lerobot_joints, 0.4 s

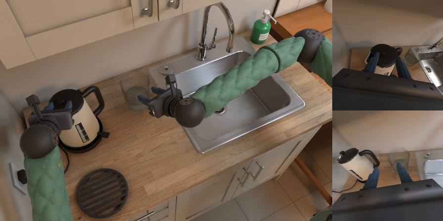R joints 90 -1 -89 101 -155 85 91, 732 366 1152, 86 27 -43, 27 -96 -6, 49. L joints 16 70 8 104 -95 56 -9, 780 642 1193, 82 -31 -47, -35 -94 1, 47. Torso joints 688. Camera 155 571 1930, 52 -24 -82, -44 -90 -1
{"right_j1.pos": 90.1, "right_j2.pos": -1.2, "right_j3.pos": -89.1, "right_j4.pos": 100.9, "right_j5.pos": -154.8, "right_j6.pos": 85.3, "right_j7.pos": 91.1, "right_grip.pos": 45, "left_j1.pos": 16.0, "left_j2.pos": 70.1, "left_j3.pos": 8.2, "left_j4.pos": 103.8, "left_j5.pos": -95.1, "left_j6.pos": 56.5, "left_j7.pos": -9.3, "left_grip.pos": 43, "t1.pos": 688.3}

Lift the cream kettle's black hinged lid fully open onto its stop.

{"right_j1.pos": 94.7, "right_j2.pos": -9.4, "right_j3.pos": -100.8, "right_j4.pos": 86.8, "right_j5.pos": -156.5, "right_j6.pos": 75.3, "right_j7.pos": 98.7, "right_grip.pos": 45, "left_j1.pos": 19.1, "left_j2.pos": 70.3, "left_j3.pos": 3.5, "left_j4.pos": 102.4, "left_j5.pos": -99.5, "left_j6.pos": 55.1, "left_j7.pos": -6.1, "left_grip.pos": 43, "t1.pos": 688.0}
